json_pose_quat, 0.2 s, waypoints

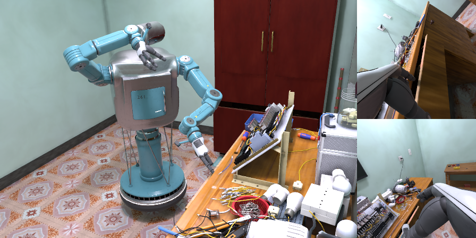R 506 4 1166, 42 68 -59, 83 -56 -5, 96, tips 15 -12 123, 21 106 124, 4 106 125. L 733 143 722, 28 37 -88, -96 12 -26, 71, tips 15 12 123, 16 -105 124, 6 -43 75. Camera 1835 -293 1466, -89 25 -39, 29 96 -6
{"right": {"position": [0.506, 0.004, 1.166], "rotation": [0.232, -0.794, -0.409, -0.386], "gripper": 0.096, "thumb": [0.015, -0.012, 0.123], "index": [0.021, 0.106, 0.124], "middle": [0.004, 0.106, 0.125]}, "left": {"position": [0.733, 0.143, 0.722], "rotation": [0.237, -0.663, 0.709, 0.040], "gripper": 0.071, "thumb": [0.015, 0.012, 0.123], "index": [0.016, -0.105, 0.124], "middle": [0.006, -0.043, 0.075]}}

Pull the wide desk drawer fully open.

{"left": {"position": [0.740, 0.150, 0.709], "rotation": [0.237, -0.664, 0.708, 0.039], "gripper": 0.072, "index": [0.016, -0.106, 0.124]}}
